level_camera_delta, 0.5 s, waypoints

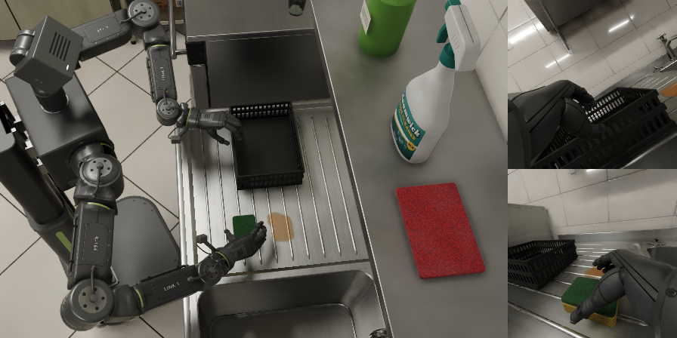R 2 1297 545, 3 61 79, 97 -20 12, 81, tips 13 -10 103, 18 89 104, 3 90 105, -11 90 102, -24 88 86. L -34 1245 804, 63 74 -22, -77 64 -4, 34, tips 13 -16 104, 18 -62 105, 3 -63 105, -10 -63 102, -23 -63 91. Camera 1348, 2 87 49, 100 -2 0

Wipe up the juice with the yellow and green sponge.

R501522500500500500500t500500500 L500525500500499500485t500493500i500511500m500508500r500510500l500510500
